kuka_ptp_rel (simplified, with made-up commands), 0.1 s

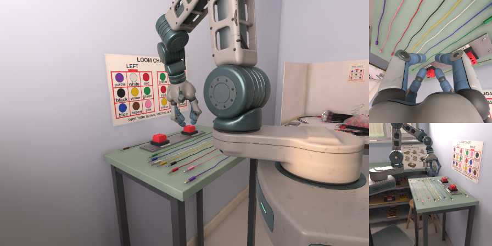R joints 10 24 -2 130 28 41 -25, 398 -304 968, -10 -36 -93, 87 -48 10, 36, tips 0 -27 157, 27 0 157, 0 27 157, -27 0 157. Torso joints 578. Base. Camera 239 434 1120, 22 -95 -22, -98 -22 -4

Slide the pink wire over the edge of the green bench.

PTP_REL {A1 -2.07, A2 0.29, A3 1.20, A4 0.12, A5 3.07, A6 2.08, A7 4.55}
GRIP(35.9)
